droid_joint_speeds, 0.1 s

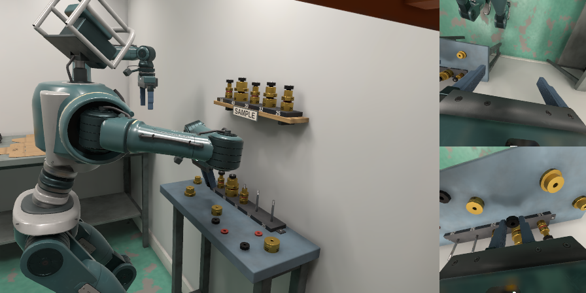R joints 83 35 -92 119 -117 84 -98, 434 -89 80, 34 3 -94, -7 100 1, 27. L joints -3 123 31 123 132 -92 44, 303 286 313, 0 0 -100, 0 100 0, 110. Torso joints 347. Base. Camera -48 -1029 494, 46 85 -25, 88 -47 6

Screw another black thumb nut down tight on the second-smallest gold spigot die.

[0.17, 0.16, 0.15, -0.50, 0.32, -0.10, -0.68, 1.00, 0.00, 0.00, 0.00, 0.00, 0.00, 0.00, 0.00, 0.00, 0.000, 0.000, 0.000, 0.00]
